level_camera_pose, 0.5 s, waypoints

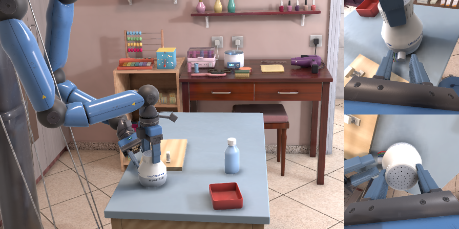R -104 726 1646, 0 100 1, 50 1 -87, 60. L -139 785 1721, 46 50 -74, -88 35 -32, 36. Base. Camera 830, -1 33 94, 100 4 0
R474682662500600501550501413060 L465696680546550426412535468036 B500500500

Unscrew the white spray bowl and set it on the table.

R474682662500600501550501413048 L467699677546550427412535468000
